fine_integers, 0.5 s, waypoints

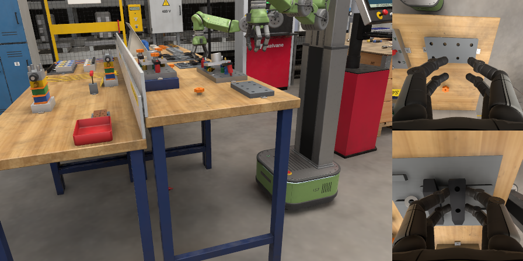R 534 -409 916, 1 1 -100, -100 0 -1, 23, tips 19 -19 145, 18 20 146, -18 20 145, -18 -19 145. L 528 413 1070, 0 0 -100, 0 100 0, 36, tips 19 26 147, 18 -26 147, -18 -26 146, -18 26 146. Base. Camera 1121 1596 1225, -24 -90 -37, -96 27 -4
53395,-40950,91631,-22126,22190,-4,2312,1854,-1947,14516,1842,1965,14554,-1842,1980,14528,-1842,-1938,14527,52794,41348,106960,-26,31397,21,3601,1856,2601,14690,1842,-2600,14665,-1842,-2607,14634,-1842,2564,14642,0,0,0

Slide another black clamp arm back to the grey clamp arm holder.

53416,-40864,90661,-22125,22191,31,2299,1854,-2076,14532,1842,2042,14617,-1842,2089,14535,-1842,-2012,14594,52774,41368,106964,-26,31395,9,3606,1855,2523,14632,1842,-2585,14667,-1842,-2588,14654,-1842,2493,14608,8,6,3
